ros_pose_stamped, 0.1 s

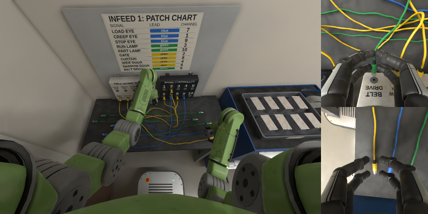R 358 -316 49, -1 3 -100, 98 21 0, 19, tips 19 -17 147, 18 18 147, -18 18 147, -18 -18 147. L 587 64 84, 0 0 -100, -4 100 0, 0, tips 19 8 144, 18 -5 143, -18 -12 145, -18 11 144. Base. Head 0 57. Camera 103 -1 794, 54 0 -84, 0 -100 0
right_pose: {position: {x: 0.3584, y: -0.3157, z: 0.0492}, orientation: {x: -0.629, y: -0.777, z: -0.009, w: 0.011}}
right_gripper: {position: 0.0190}
right_thumb: {thumb_x: 0.0188, thumb_y: -0.0172, thumb_z: 0.1467}
right_index: {index_x: 0.0184, index_y: 0.0177, index_z: 0.1467}
right_middle: {middle_x: -0.0184, middle_y: 0.0178, middle_z: 0.1466}
right_ring: {ring_x: -0.0184, ring_y: -0.0177, ring_z: 0.1469}
left_pose: {position: {x: 0.5868, y: 0.0635, z: 0.0843}, orientation: {x: 0.022, y: -1.000, z: 0.000, w: 0.001}}
left_gripper: {position: 0.0000}
left_thumb: {thumb_x: 0.0188, thumb_y: 0.0078, thumb_z: 0.1437}
left_index: {index_x: 0.0184, index_y: -0.0054, index_z: 0.1427}
left_middle: {middle_x: -0.0184, middle_y: -0.0115, middle_z: 0.1448}
left_ring: {ring_x: -0.0184, ring_y: 0.0110, ring_z: 0.1445}
base: {forward: 0.0000, left: 0.0000, turn_left: 0.000}
head: {pan: 0.000, tilt: 1.000}

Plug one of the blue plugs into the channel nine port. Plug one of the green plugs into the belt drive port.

right_gripper: {position: 0.0191}
right_thumb: {thumb_x: 0.0187, thumb_y: -0.0181, thumb_z: 0.1466}
right_index: {index_x: 0.0184, index_y: 0.0182, index_z: 0.1463}
right_middle: {middle_x: -0.0184, middle_y: 0.0183, middle_z: 0.1465}
right_ring: {ring_x: -0.0184, ring_y: -0.0174, ring_z: 0.1468}
left_pose: {position: {x: 0.5879, y: 0.0639, z: 0.0855}, orientation: {x: 0.017, y: -1.000, z: 0.000, w: 0.002}}
left_thumb: {thumb_x: 0.0186, thumb_y: -0.0153, thumb_z: 0.1292}
left_index: {index_x: 0.0184, index_y: 0.0258, index_z: 0.1203}
left_middle: {middle_x: -0.0184, middle_y: 0.0261, middle_z: 0.1194}
left_ring: {ring_x: -0.0184, ring_y: -0.0266, ring_z: 0.1194}
base: {forward: -0.0001, left: 0.0000, turn_left: 0.000}
